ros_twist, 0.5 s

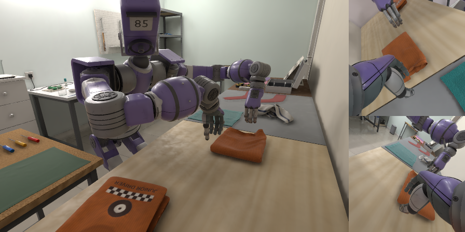R 430 60 93, 0 0 -100, -21 98 0, 39, tips 15 20 124, 21 74 126, 4 74 125, -13 75 122. L 462 360 82, -6 31 -95, -20 93 31, 40, tips 15 -19 124, 21 -74 125, 4 -74 125, -13 -75 122. Base. Camera 796 -537 418, -64 69 -34, 74 67 -2

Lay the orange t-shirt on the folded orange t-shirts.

right_twist: {linear: {x: 0.001, y: 0.002, z: -0.002}, angular: {x: 0.02, y: 0.01, z: 0.00}}
right_gripper: {position: 0.033}
right_thumb: {thumb_x: 0.000, thumb_y: 0.010, thumb_z: 0.000}
right_index: {index_x: 0.000, index_y: -0.006, index_z: 0.000}
right_middle: {middle_x: 0.000, middle_y: -0.002, middle_z: 0.000}
right_ring: {ring_x: 0.000, ring_y: -0.008, ring_z: 0.000}
left_twist: {linear: {x: 0.021, y: -0.031, z: 0.008}, angular: {x: -0.02, y: -0.01, z: 0.00}}
left_gripper: {position: 0.034}
left_thumb: {thumb_x: 0.000, thumb_y: -0.008, thumb_z: 0.000}
left_index: {index_x: 0.000, index_y: 0.004, index_z: -0.001}
left_middle: {middle_x: 0.000, middle_y: 0.002, middle_z: 0.000}
left_ring: {ring_x: 0.000, ring_y: 0.008, ring_z: 0.000}
cmd_vel: {linear: {x: 0.000, y: 0.000}, angular: {z: 0.000}}
